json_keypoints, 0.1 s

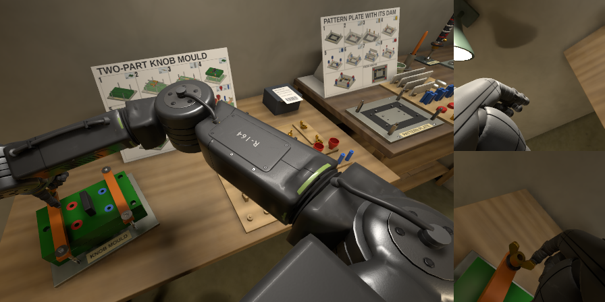R 584 97 103, 0 1 -100, 100 -8 0, 31, tips 12 11 105, 14 72 106, 6 37 62, -8 34 56, -18 32 50. L 477 343 345, 0 0 -100, -100 0 0, 81, tips 13 10 103, 18 -89 104, 3 -90 105, -11 -90 102, -24 -88 86. Base. Head -38 46. Camera 118 -49 535, 55 -43 -72, -62 -78 0
{"right": {"points": [584.0, 96.1, 222.6, 558.4, 98.8, 102.7, 609.1, 94.9, 102.6], "thumb": [12.5, 10.7, 104.9], "index": [13.5, 71.7, 105.6], "middle": [5.6, 36.5, 62.0], "ring": [-8.4, 33.7, 55.7], "little": [-18.1, 32.5, 50.1]}, "left": {"points": [477.0, 342.9, 464.6, 426.3, 342.7, 344.8, 526.9, 342.7, 344.5], "thumb": [12.6, 10.3, 103.3], "index": [17.7, -89.0, 104.3], "middle": [3.4, -89.5, 105.2], "ring": [-10.6, -90.1, 102.1], "little": [-23.7, -87.9, 85.7]}, "base": [0.0, 0.0, 0.000], "head": [-0.669, 0.797]}

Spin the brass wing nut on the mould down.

{"right": {"points": [568.0, 120.0, 222.8, 542.4, 122.4, 103.0, 591.8, 118.6, 102.6], "thumb": [12.5, 11.4, 104.8], "index": [13.1, 69.3, 105.2], "middle": [5.6, 36.5, 62.1], "ring": [-8.4, 33.6, 55.7], "little": [-17.9, 32.5, 50.1]}, "left": {"points": [476.7, 343.3, 464.9, 426.2, 343.1, 345.0, 526.8, 343.2, 344.8]}, "base": [-0.1, -0.2, 0.000]}
